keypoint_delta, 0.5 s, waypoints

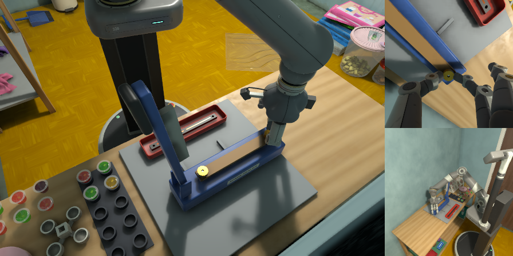R 215 569 418, 1 100 3, 21 -3 98, 20, tips 0 -24 176, 30 98 175, 0 20 177, -30 98 176. Base. Camera 686, 0 80 60, 100 0 0

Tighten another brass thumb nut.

R500500500499501494502500505t500497500i500497501m500503500r500500500 B500500500
